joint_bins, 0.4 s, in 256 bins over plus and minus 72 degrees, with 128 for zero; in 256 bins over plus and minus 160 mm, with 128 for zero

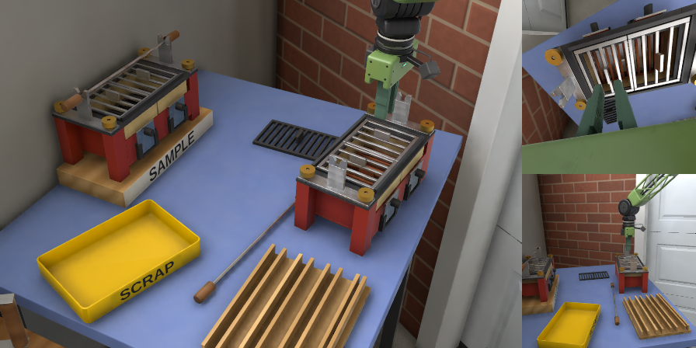R joints 11 40 87 0 53 -45, 923 -160 172, 0 0 -100, -57 82 0, 18. Torso joints 560. Base. Camera 65 416 797, 74 -29 -60, -35 -94 1

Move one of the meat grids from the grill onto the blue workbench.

128 128 128 128 128 127 44 128 128 128 128
